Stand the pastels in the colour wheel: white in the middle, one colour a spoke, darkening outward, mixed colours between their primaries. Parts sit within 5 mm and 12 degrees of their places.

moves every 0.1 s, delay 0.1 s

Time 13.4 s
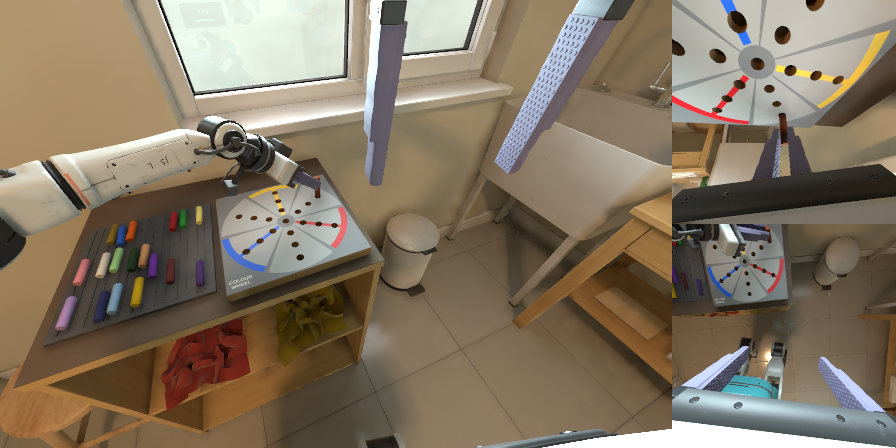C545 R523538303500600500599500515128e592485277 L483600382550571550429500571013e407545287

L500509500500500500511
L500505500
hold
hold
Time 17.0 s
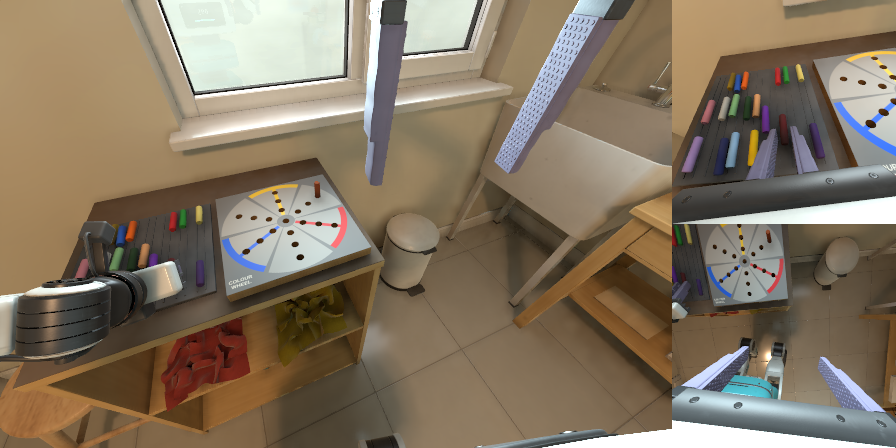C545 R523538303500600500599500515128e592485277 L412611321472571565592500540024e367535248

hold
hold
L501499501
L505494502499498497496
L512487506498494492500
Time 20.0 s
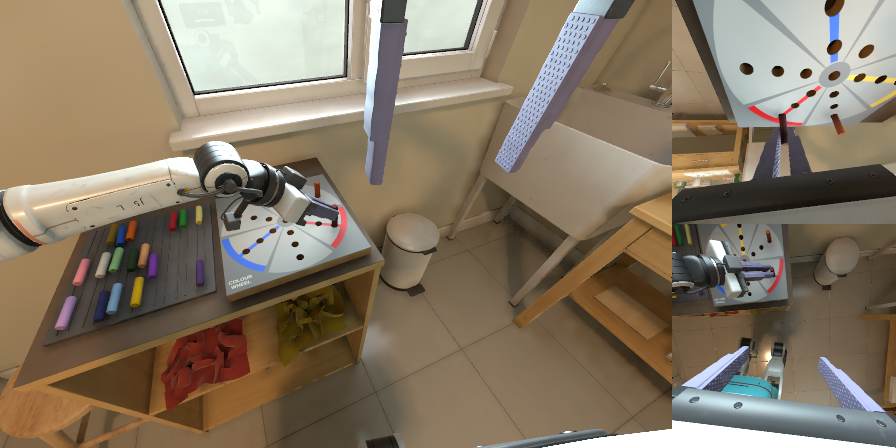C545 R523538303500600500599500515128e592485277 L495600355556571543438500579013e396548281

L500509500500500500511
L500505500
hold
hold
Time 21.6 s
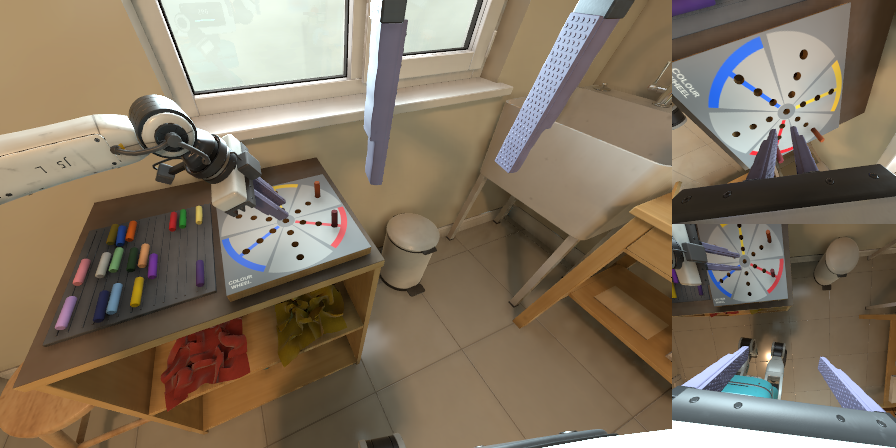C545 R523538303500600500599500515128e592485277 L459594352528589536491465593024e386534274

L419497503510534542500
L421498504511533542500
L423501503511533542500
L428507502510531540500
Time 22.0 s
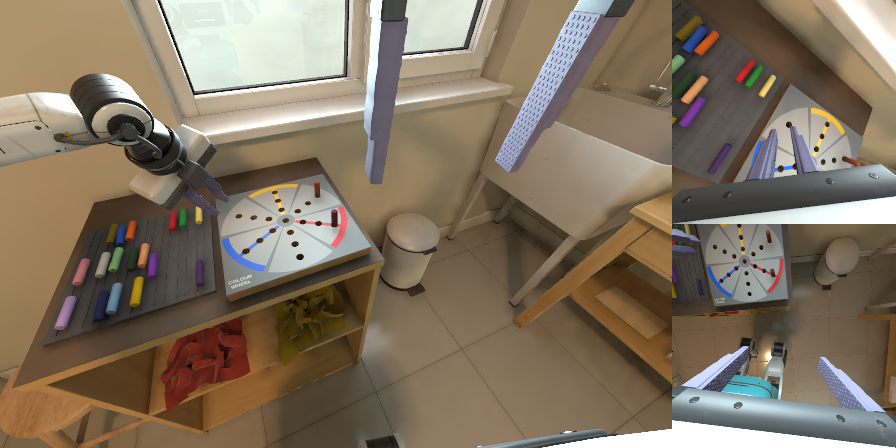C545 R523538303500600500599500515128e592485277 L428593354496590544551464578024e381529268

L437512502509529536500
L454518501507522527500e483508476
L470520500505514518500
L486516500502507509500
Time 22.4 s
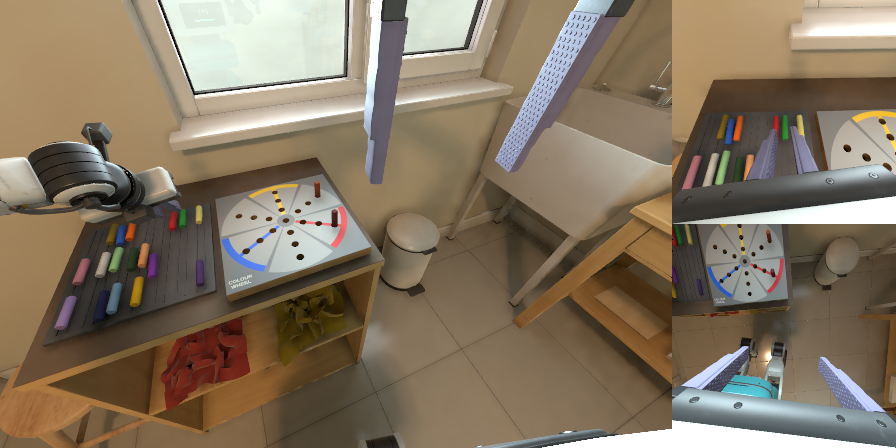C545 R523538303500600500599500515128e592485277 L401598354475574562590494543024e372531255

L496512500
hold
L500502501
hold
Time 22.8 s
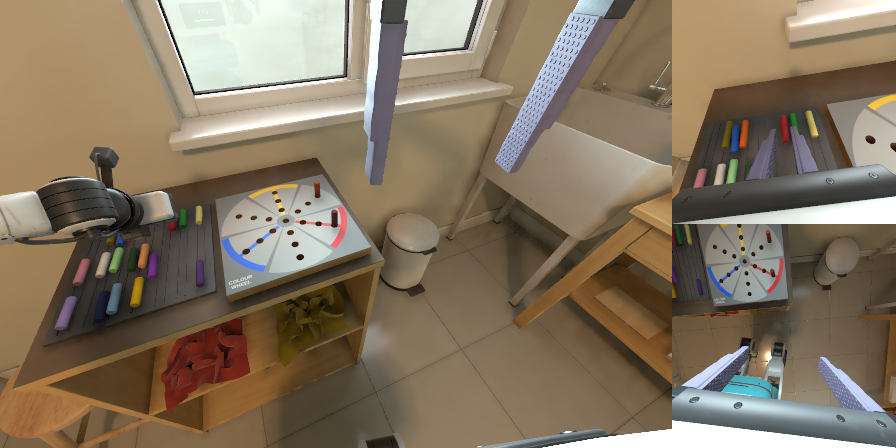C545 R523538303500600500599500515128e592485277 L397604354473571565593501537024e370534254

L500500500
L501500499499500500500
L502502495492500497500
L503504491484500494500
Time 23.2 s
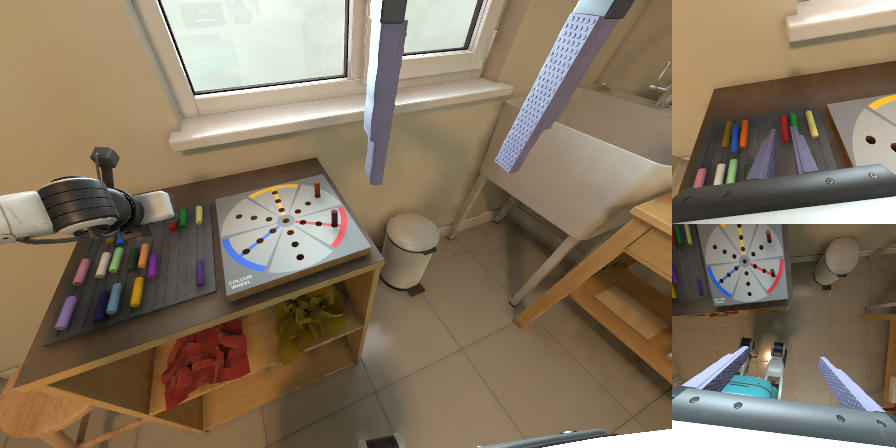C545 R523538303500600500599500515128e592485277 L397604354473571565593501537024e371534254

L504508489478500491500
L504512489475500489500
L503514494476501490500
L502514498480501492500
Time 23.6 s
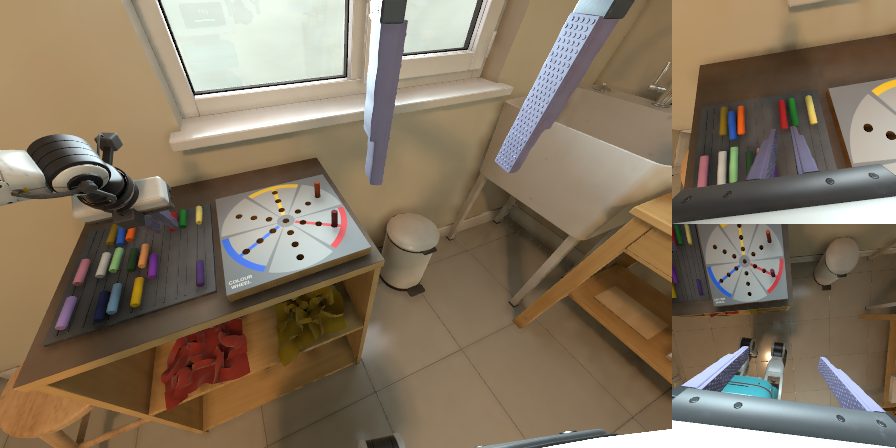C545 R523538303500600500599500515128e592485277 L398607350484590540593500537024e374530259

L502511499489500495500
L501506500
L499503503500500500500
L497501506
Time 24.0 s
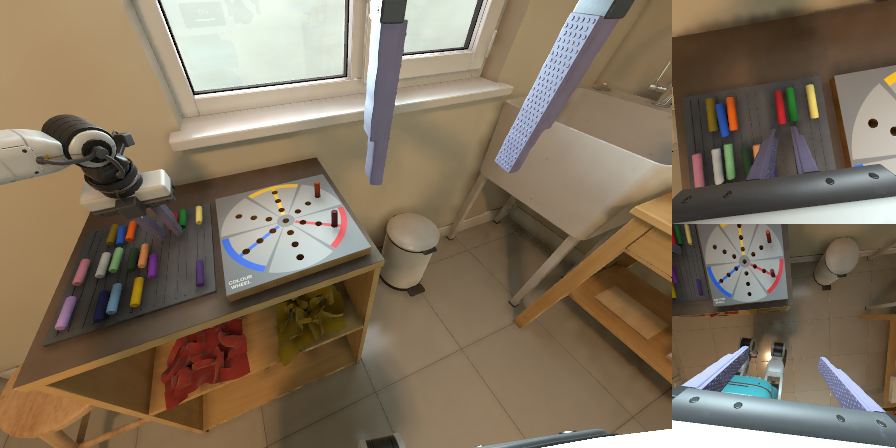C545 R523538303500600500599500515128e592485277 L399612349492597522593500537024e379532266

L496500510
L495500512
L496500510503500501500
L497499507507500503500
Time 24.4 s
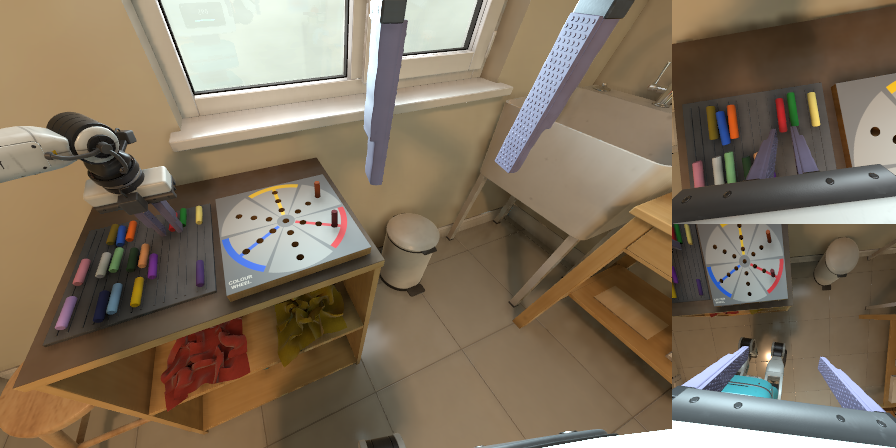C545 R523538303500600500599500515128e592485277 L398612354491597523593500537024e381533268

L496498504517500508500
L497497502526500511500
L500497502527500510500
L501496504524500508500
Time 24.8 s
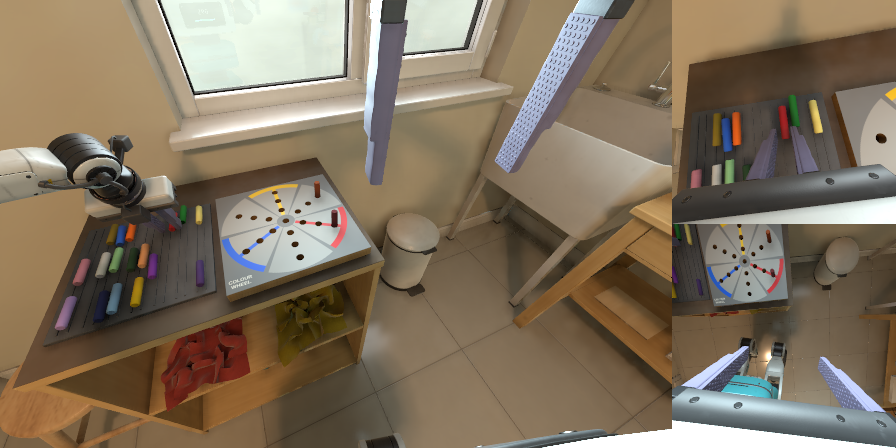C545 R523538303500600500599500515128e592485277 L396611355481588544593501537024e375532261

L500498504517500506500
L499499503509501503486
L499499502504500501500
hold
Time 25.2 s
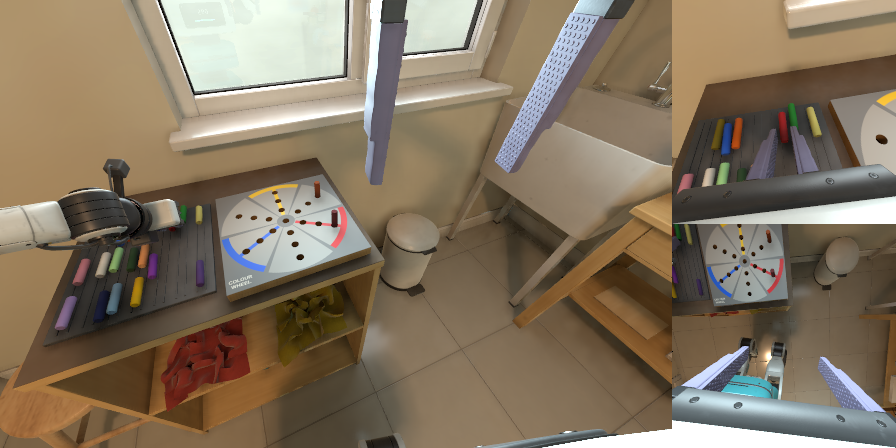C545 R523538303500600500599500515128e592485277 L396610357475571566593500536024e371536256

hold
hold
hold
L501499500
L505494500499498497496
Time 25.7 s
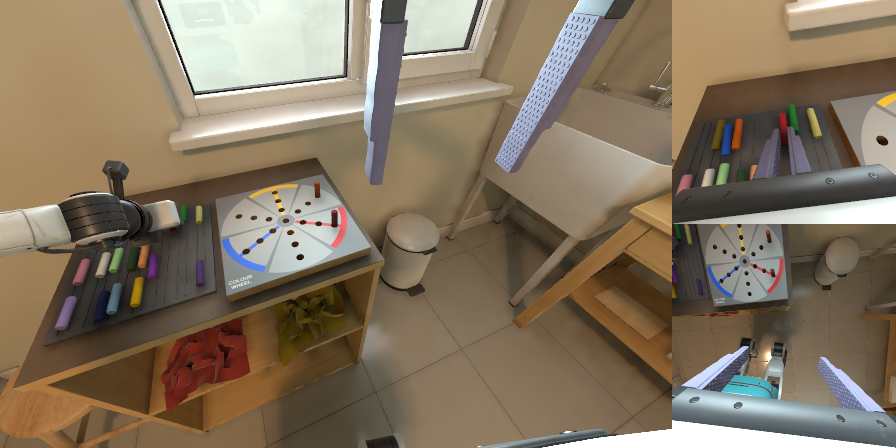C545 R523538303500600500599500515128e592485277 L396610357474570566593500537014e371536256

L513487500498494492500e506489508
L528478501495486483500e511485515
L544472500492478474500e516485521
L558470499490472467500e521486525
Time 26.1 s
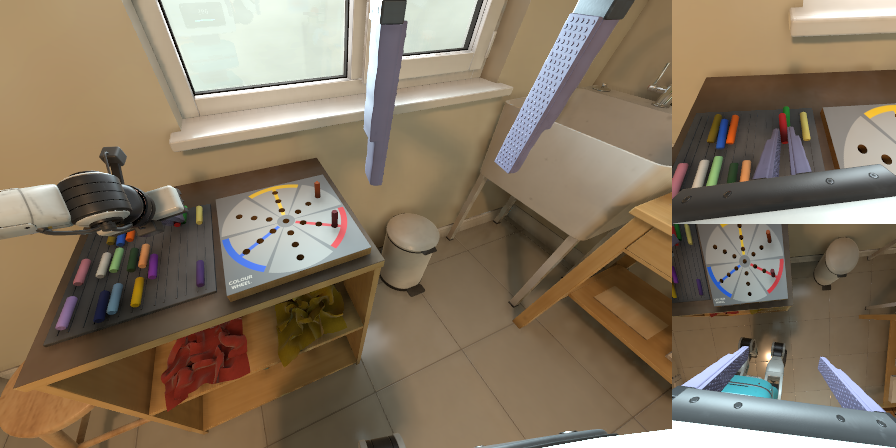C545 R523538303500600500599500515128e592485277 L403605357477576561587488547013e374533259

L566472500490469463500e522491525
L570481499490469461500e520498522
L571490498489469460500e517504518
L572499498489468460500
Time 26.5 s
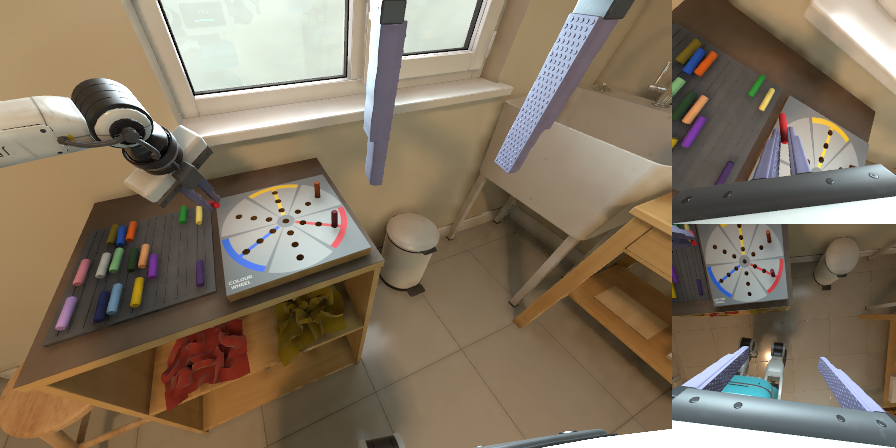C545 R523538303500600500599500515128e592485277 L431593357500591542542462582013e383529270

L572504499490468460500
L572507499491468461500
L570507499491469462500
L561507499492473466500
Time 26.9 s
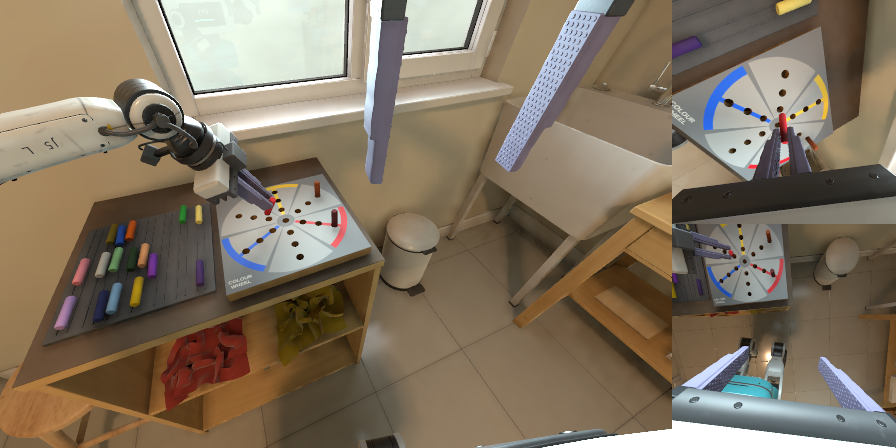C545 R523538303500600500599500515128e592485277 L463594356535586536475471592013e388536276

L549506499493479473500
L530504499496487483500
L513503499499494492500e499504499
L503502499500498497500
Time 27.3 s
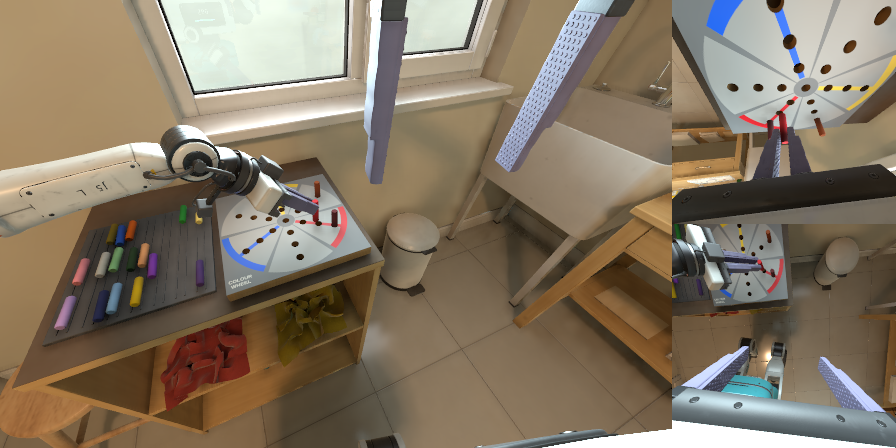C545 R523538303500600500599500515128e592485276 L484596356555572543440498580013e391544278

hold
hold
L500501500
hold
L500502500
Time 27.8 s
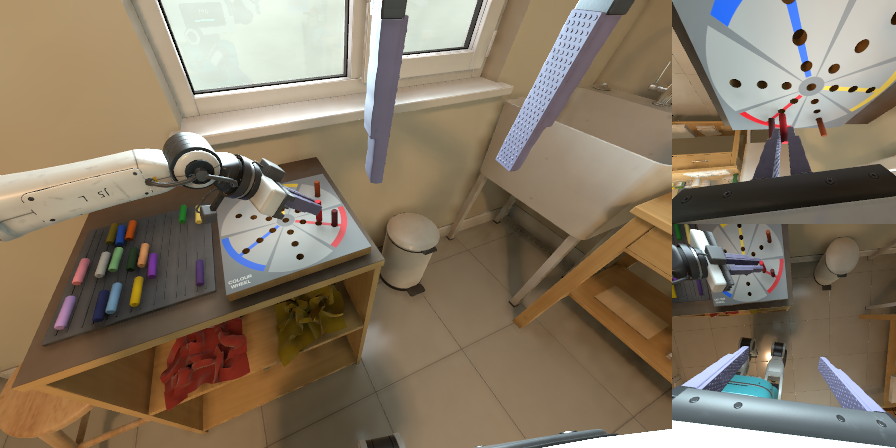C545 R523537303500600500599500515128e592485276 L485596356556570544438500579013e390544278

L499504500
L499507499
L499511499
L499512500
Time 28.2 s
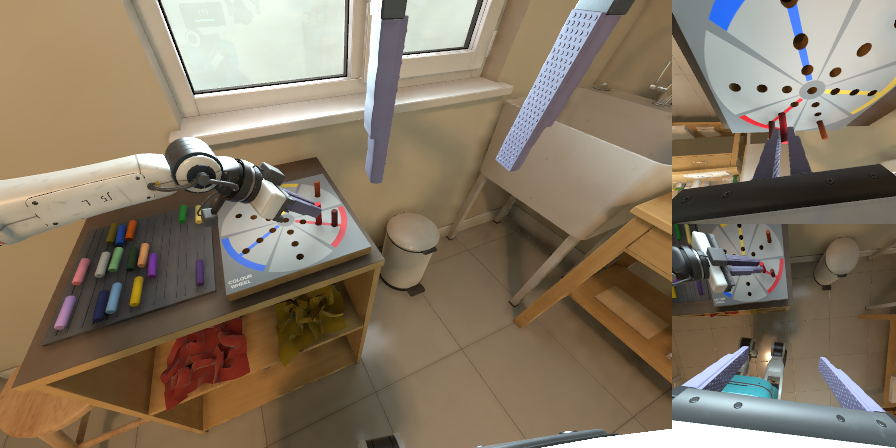C545 R523537303500600500599500515128e592485276 L485599356556571544439499579013e390545278

L500510501
L500507500500500500511
hold
hold
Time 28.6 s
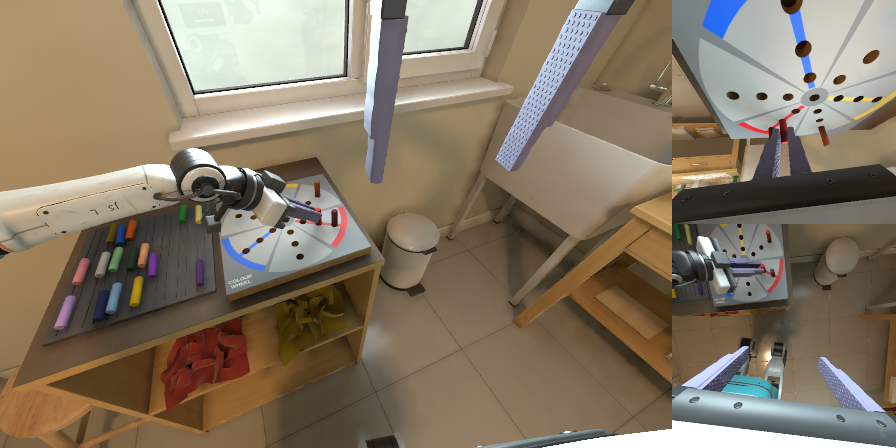C545 R523537303500600500599500515128e592485277 L485602356556570544439499579013e390547277

hold
hold
hold
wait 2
L497497498500501501500
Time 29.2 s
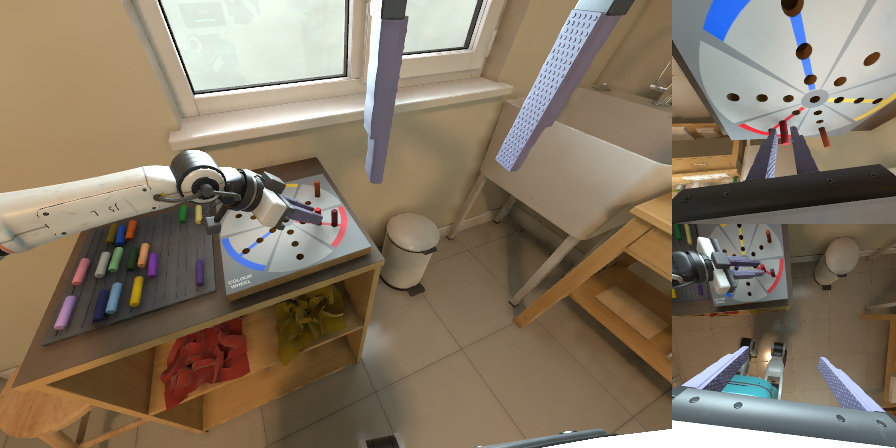C545 R523538303500600500599500515128e592485276 L485603356556570544439500579024e390547277

L490492495501503503500
L475487491502506508500
L457482485504511515500
L443482481505517521500
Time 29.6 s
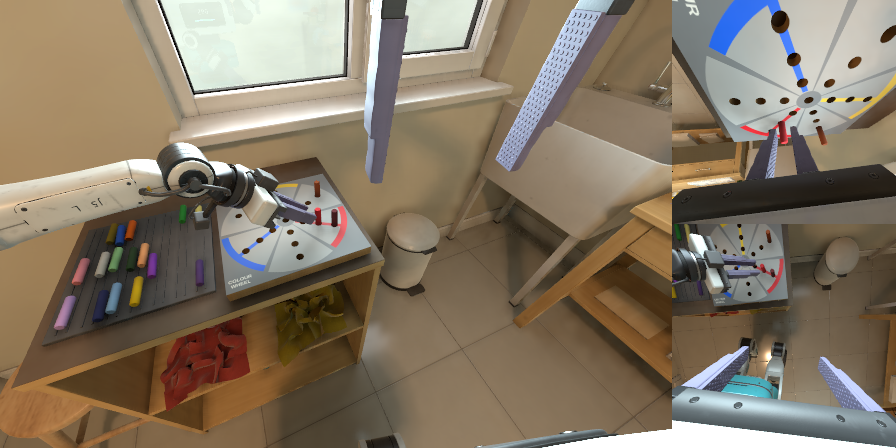C545 R523537303500600500599500515128e592485276 L479600353553573542443495582024e387544275

L434487479506522526500e477476475
L428493479507524529500
L426496480507525531500
L425498480507525531500
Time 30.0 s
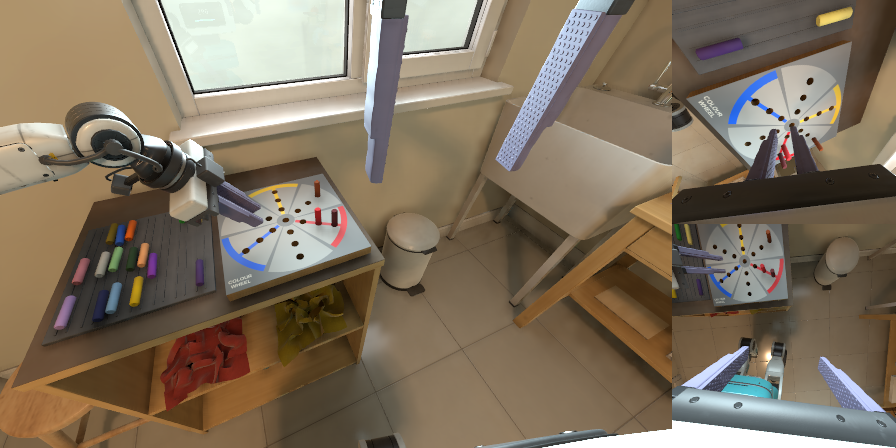C545 R523537303500600500599500515128e592485276 L447593344532587537482467593024e375534261

L425498480507525531500
L425498480508526532500e481492463
L426498480508526532500
L427500480507525532500
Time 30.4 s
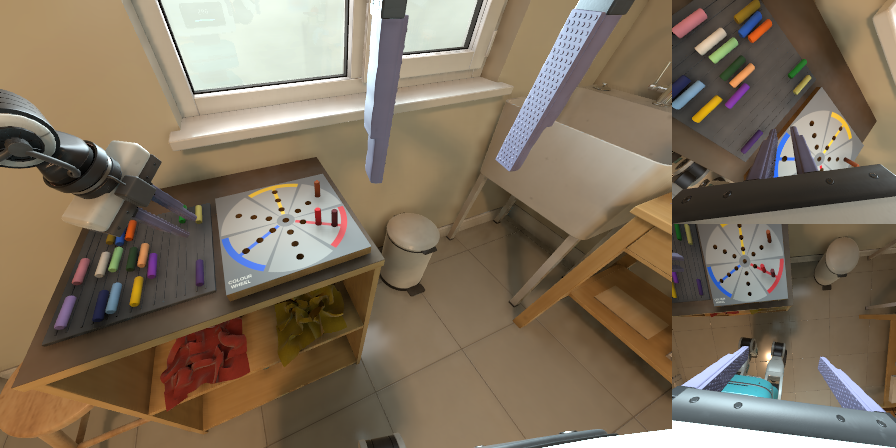C545 R523538303500600500599500515128e592485276 L418592336508591540529460587024e368532249

L428504480507524532500
L431508481508524531500
L436514481507524529500
L445518483506521526500
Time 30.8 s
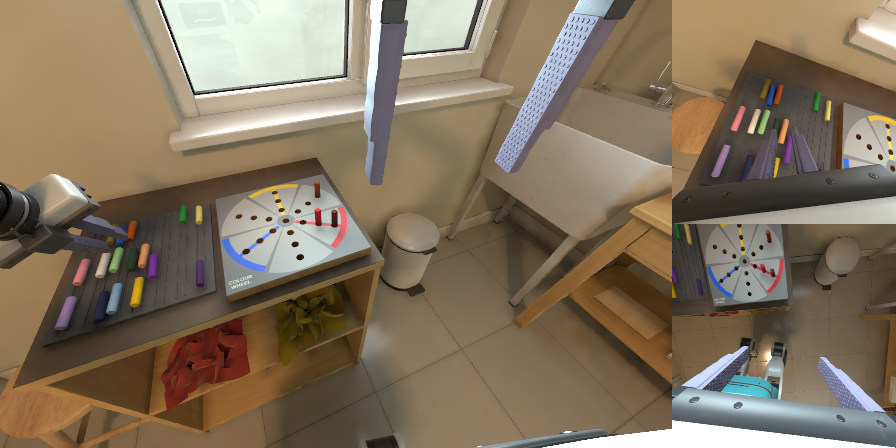C545 R523538303500600500599500515128e592485277 L387594327483583553574475562024e361537226

L456519487505516521500
L470516491504511514500
L485512495502506507500
L495507498500502503500
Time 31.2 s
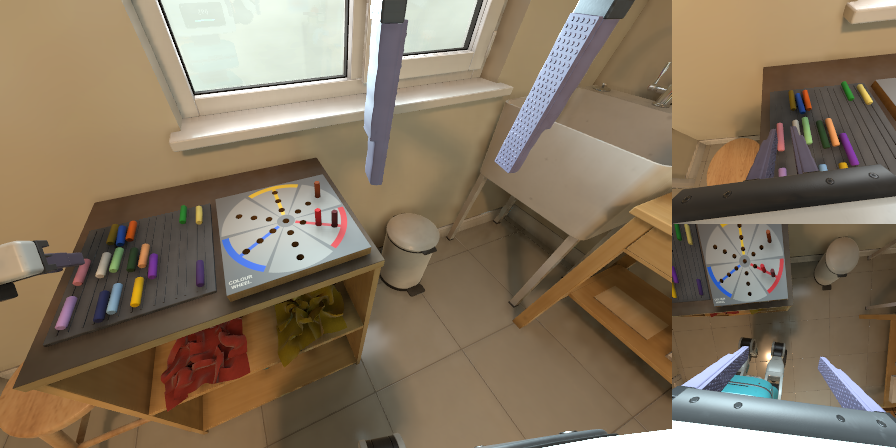C545 R523538303500600500599500515128e592485277 L367602321474572565592498539024e361541207

L499503500500500501500
hold
hold
L500505499
